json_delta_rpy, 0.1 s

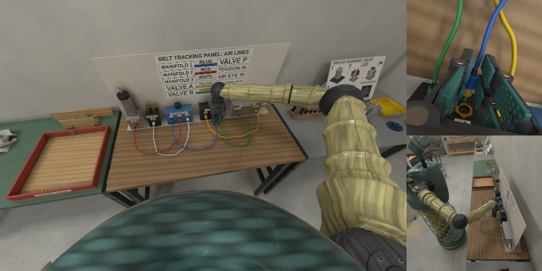R 777 -115 65, 1 0 -100, -10 99 0, 14. Base. Head -3 53. Camera 125 -4 783, 60 -3 -80, -5 -100 0

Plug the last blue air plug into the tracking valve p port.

{"arm": {"position": {"x": 2.6, "y": 1.6, "z": 0.5}, "grip": 0.00}}
